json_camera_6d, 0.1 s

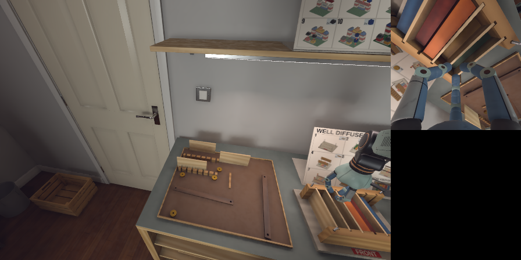R 549 245 607, 4 80 60, -99 10 -7, 19, tips 0 -18 147, 15 9 147, -15 9 147. Base. Camera 1573, 0 -80 -60
{"arm": {"position": [0.549, 0.245, 0.607], "rotation": [0.113, 0.595, -0.796, -0.993, 0.100, -0.065], "gripper": 0.019, "thumb": [0.000, -0.018, 0.147], "index": [0.015, 0.009, 0.147], "middle": [-0.015, 0.009, 0.147]}, "base": [0.000, 0.000, 0.000]}

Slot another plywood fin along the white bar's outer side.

{"arm": {"position": [0.498, 0.232, 0.623], "rotation": [0.224, 0.587, -0.778, -0.974, 0.147, -0.170], "gripper": 0.019, "thumb": [0.000, -0.018, 0.147], "index": [0.015, 0.009, 0.147], "middle": [-0.015, 0.009, 0.147]}, "base": [0.000, 0.000, 0.000]}
